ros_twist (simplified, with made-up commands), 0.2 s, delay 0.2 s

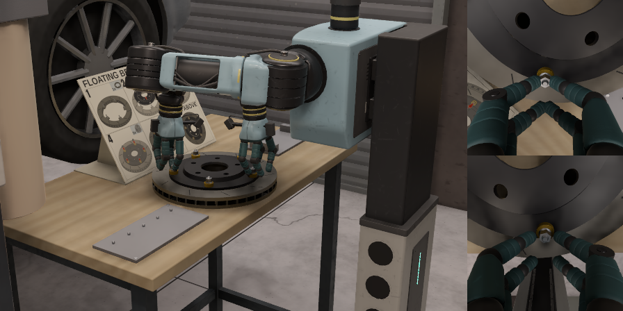R 276 -17 913, -10 1 -100, 0 -100 -1, 20, tips 19 -18 131, 19 18 131, -19 18 131, -19 -18 131. L 486 93 914, 5 8 -100, -85 53 0, 6, tips 19 11 130, 19 -12 131, -19 -5 128, -19 5 128. Base. Camera -565 1375 1546, 52 -78 -35, -84 -55 0

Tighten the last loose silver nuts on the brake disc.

right_twist: {linear: {x: 0.029, y: -0.023, z: 0.003}, angular: {x: -0.02, y: -0.02, z: 2.09}}
right_gripper: {position: 0.020}
right_thumb: {thumb_x: 0.000, thumb_y: 0.000, thumb_z: 0.000}
right_index: {index_x: 0.000, index_y: 0.000, index_z: 0.000}
right_middle: {middle_x: 0.000, middle_y: 0.000, middle_z: 0.000}
right_ring: {ring_x: 0.000, ring_y: 0.000, ring_z: 0.000}
left_twist: {linear: {x: 0.008, y: -0.037, z: 0.000}, angular: {x: 0.00, y: 0.00, z: -2.24}}
left_gripper: {position: 0.000}
left_thumb: {thumb_x: 0.000, thumb_y: 0.000, thumb_z: 0.000}
left_index: {index_x: 0.000, index_y: -0.005, index_z: 0.000}
left_middle: {middle_x: 0.000, middle_y: -0.005, middle_z: 0.000}
left_ring: {ring_x: 0.000, ring_y: 0.000, ring_z: 0.005}
cmd_vel: {linear: {x: 0.000, y: 0.000}, angular: {z: 0.00}}
